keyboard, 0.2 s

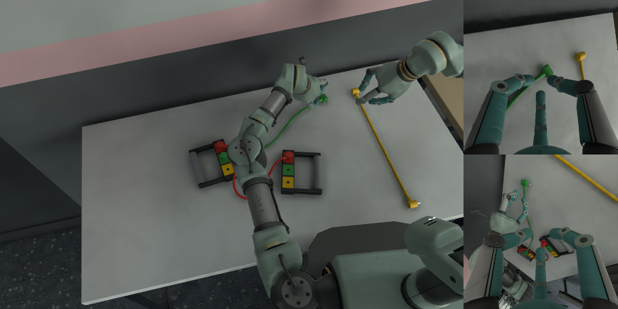R 327 823 653, -38 90 23, 14 31 -94, 35, tips 0 -25 147, 22 13 147, -22 13 146. L 224 988 796, 43 82 38, 76 -55 33, 25, tips 0 21 146, 18 -10 146, -18 -10 147. Base. Camera 1044, -6 86 50, 100 7 0

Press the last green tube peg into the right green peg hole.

L> a1 f18 w1 x1 thumb 0 -1 0 index -1 0 0
